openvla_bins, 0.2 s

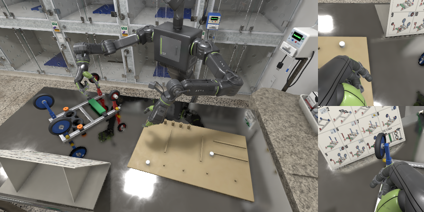R -344 -81 837, 61 76 23, -67 65 -36, 34, tips 15 13 124, 15 80 125, 6 44 75, -10 40 66, -21 39 60. L -71 62 807, -60 25 77, 12 -92 38, 34, tips 15 -13 124, 15 -81 125, 6 -44 74, -10 -40 66, -22 -39 59. Base. Camera 725, 1 -73 -69

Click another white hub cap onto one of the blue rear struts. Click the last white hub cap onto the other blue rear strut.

128 128 128 128 128 128 91 128 128 128 128 128 128 128 128 128 128 128 128 128 128 128 128 128 128 128 128 128 91 128 128 128 128 128 128 128 128 128 128 128 128 128 128 128 148 167 144
